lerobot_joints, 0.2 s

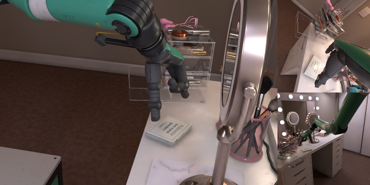R joints 24 27 67 38 -81 -96, 713 -141 84, 24 -10 -97, 41 91 0, 85, tips 21 -14 152, 22 129 153, 8 54 93. Camera 757 -874 469, -15 88 -45, 98 19 5
{"j1.pos": 23.7, "j2.pos": 27.2, "j3.pos": 66.9, "j4.pos": 37.6, "j5.pos": -81.1, "j6.pos": -96.3, "grip.pos": 71, "thumb_x.pos": 21.4, "thumb_y.pos": -13.8, "thumb_z.pos": 151.8, "index_x.pos": 21.6, "index_y.pos": 129.0, "index_z.pos": 152.9, "middle_x.pos": 8.4, "middle_y.pos": 54.2, "middle_z.pos": 93.0}

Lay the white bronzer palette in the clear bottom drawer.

{"j1.pos": 23.8, "j2.pos": 27.7, "j3.pos": 64.5, "j4.pos": 37.9, "j5.pos": -79.8, "j6.pos": -98.0, "grip.pos": 71, "thumb_x.pos": 21.2, "thumb_y.pos": -13.5, "thumb_z.pos": 151.9, "index_x.pos": 21.5, "index_y.pos": 129.1, "index_z.pos": 153.2, "middle_x.pos": 8.4, "middle_y.pos": 54.2, "middle_z.pos": 92.9}
